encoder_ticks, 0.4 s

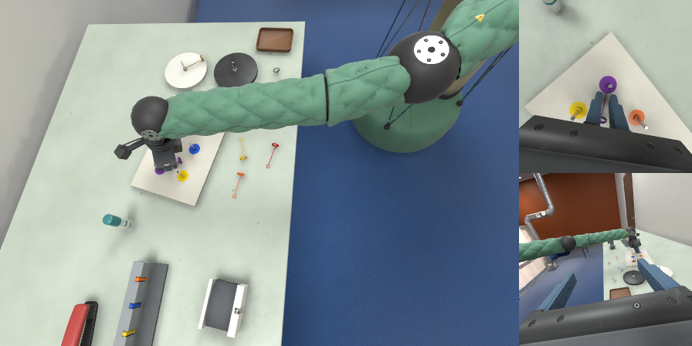R joints 5 30 31 142 -85 72 -19, 526 -329 301, 60 80 -7, 80 -60 1, 110. L joints 82 6 -85 36 -104 69 19, 1130 35 29, 30 -6 -95, -21 -98 0, 14. Torso joints 595. Camera 978 432 692, -7 -34 -94, -86 50 -12
2101,2393,2400,3669,1081,2864,1837,110,2984,2120,1081,2457,867,2830,2264,14,595

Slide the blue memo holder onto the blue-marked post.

2101,2394,2400,3669,1081,2864,1838,110,3021,2168,1074,2582,854,2893,2435,14,594
